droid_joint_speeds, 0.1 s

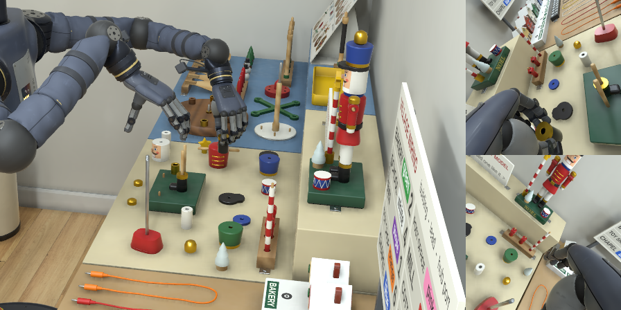R joints 92 61 -62 126 75 -97 60, 466 -234 299, 0 0 -100, 100 0 0, 96, tips 15 -12 123, 21 106 124, 4 106 125, -13 107 122, -28 104 102. L joints 80 40 -78 88 94 -60 -20, 592 111 139, 1 0 -100, -44 90 0, 21, tips 15 -28 124, 22 -64 126, 4 -65 125, -12 -59 122, -27 -60 109. Torso joints 650. Base. Camera 668 -1728 953, -2 90 -42, 100 5 5

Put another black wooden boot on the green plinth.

[0.00, 0.00, 0.00, 0.01, 0.00, 0.00, 0.00, 0.00, 0.000, 0.000, 0.000, 0.000, 0.000, 0.000, 0.000, 0.000, 0.000, 0.000, 0.000, 0.000, 0.000, 0.000, 0.000, 0.21, 0.13, -0.10, 0.63, -0.68, 0.02, 1.46, 0.93, 0.000, 0.000, 0.000, 0.000, 0.000, 0.000, 0.000, 0.000, 0.000, 0.000, 0.000, 0.000, 0.000, 0.000, 0.000, 0.000, 0.000, 0.000, 0.00]
